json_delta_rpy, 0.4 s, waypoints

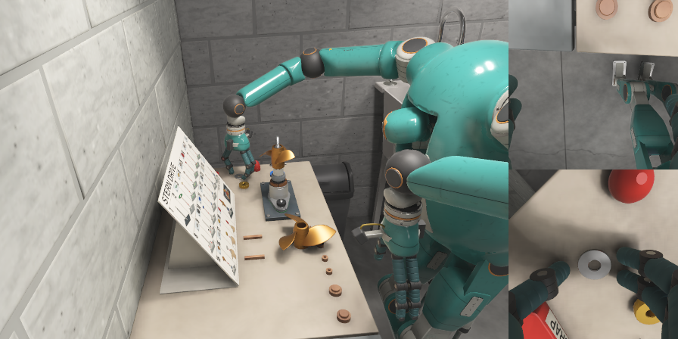R 562 -326 817, 2 1 -100, -82 57 -1, 41, tips 0 -30 146, 12 28 146, -12 29 147. L 276 307 907, 0 0 -100, 0 -100 0, 126, tips 0 75 145, 12 -74 147, -12 -74 147. Base. Camera 535 842 1453, -2 -88 -47, -100 5 -5

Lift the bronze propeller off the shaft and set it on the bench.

{"right": {"position": {"x": -6.5, "y": 6.0, "z": 154.1}, "rotation": {"roll": 7.8, "pitch": -6.0, "yaw": -4.6}, "thumb": {"thumb_x": 0.0, "thumb_y": 0.2, "thumb_z": -0.1}, "index": {"index_x": 0.0, "index_y": 0.7, "index_z": 0.0}, "middle": {"middle_x": 0.0, "middle_y": 0.1, "middle_z": -0.1}}, "base": {"forward": -0.1, "left": 0.2, "turn_left": 0.0}}
